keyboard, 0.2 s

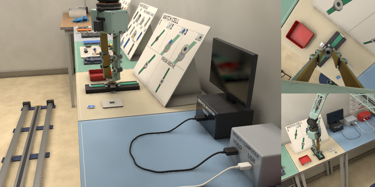R -114 348 1112, 0 100 0, 71 0 -71, 42. Base. Camera 414, 0 36 93, 100 0 0

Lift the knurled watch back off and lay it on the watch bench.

> d23 r5 s22 e5 x9
